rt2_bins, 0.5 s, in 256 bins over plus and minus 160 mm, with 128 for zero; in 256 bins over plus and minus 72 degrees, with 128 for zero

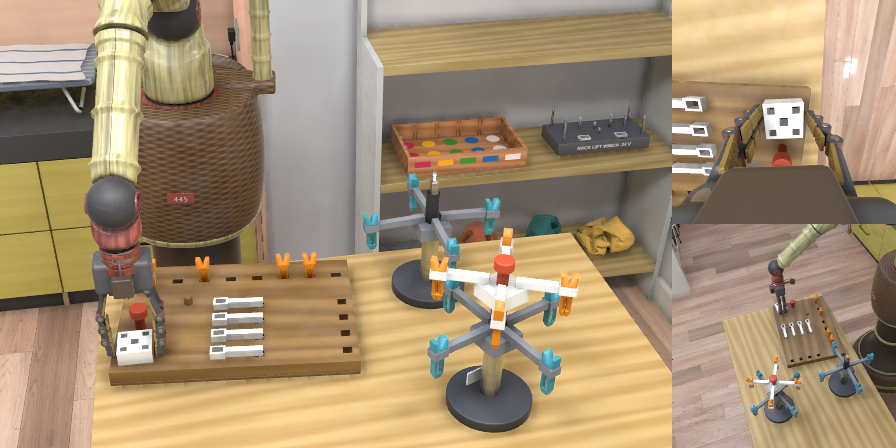R 757 -26 56, 0 0 -100, 10 -100 0, 69. Camera 1973 252 1059, -84 5 -54, 6 100 0

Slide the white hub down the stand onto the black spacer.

0 128 128 128 128 128 128 157
